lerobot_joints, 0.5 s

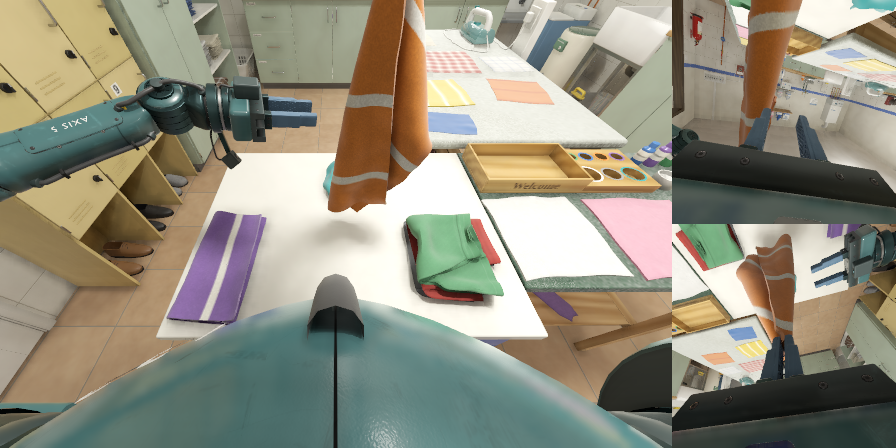R joints 137 21 -91 79 -72 98 61, 468 -68 1349, 46 4 -88, 0 100 4, 4. L joints 78 52 -80 101 -30 30 -68, 518 49 1122, 24 -96 -17, 97 24 0, 36. Torso joints 414. Base. Head 0 52. Camera 105 0 1335, 62 0 -78, 0 -100 0
{"right_j1.pos": 137.4, "right_j2.pos": 20.9, "right_j3.pos": -90.8, "right_j4.pos": 79.3, "right_j5.pos": -71.9, "right_j6.pos": 97.6, "right_j7.pos": 60.6, "right_grip.pos": 4, "left_j1.pos": 78.2, "left_j2.pos": 51.6, "left_j3.pos": -80.2, "left_j4.pos": 100.8, "left_j5.pos": -30.4, "left_j6.pos": 29.7, "left_j7.pos": -68.3, "left_grip.pos": 33, "t1.pos": 414.1, "forward.pos": 0.0, "left.pos": 0.0, "turn_left.pos": 0.0, "pan.pos": -0.1, "tilt.pos": 51.6}

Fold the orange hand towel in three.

{"right_j1.pos": 137.5, "right_j2.pos": 20.9, "right_j3.pos": -90.8, "right_j4.pos": 79.3, "right_j5.pos": -71.8, "right_j6.pos": 97.6, "right_j7.pos": 60.8, "right_grip.pos": 0, "left_j1.pos": 77.5, "left_j2.pos": 37.6, "left_j3.pos": -76.4, "left_j4.pos": 80.0, "left_j5.pos": -27.0, "left_j6.pos": 49.5, "left_j7.pos": -75.9, "left_grip.pos": 33, "t1.pos": 414.1, "forward.pos": 0.0, "left.pos": 0.0, "turn_left.pos": 0.0, "pan.pos": -0.1, "tilt.pos": 51.6}
